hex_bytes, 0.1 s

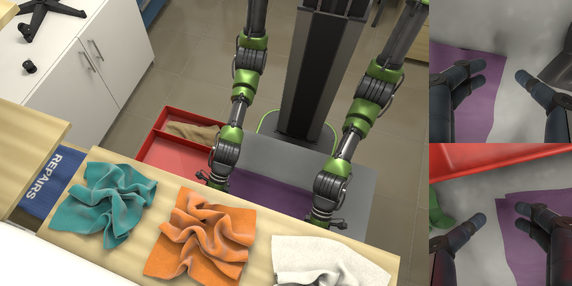R -74 1124 380, -4 100 -9, 49 10 87, 35, tips 0 -27 146, 12 26 146, -12 26 146. L 239 1124 252, -3 99 -10, -27 -10 -96, 36, tips 0 27 146, 12 -26 147, -12 -26 147. Base. Camera 1183, -7 88 48, 100 8 0

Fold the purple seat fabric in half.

7FB8047F1800800800B878008008008008008008008008008017F37EE800800800B6C800800800800800800800800800800800800
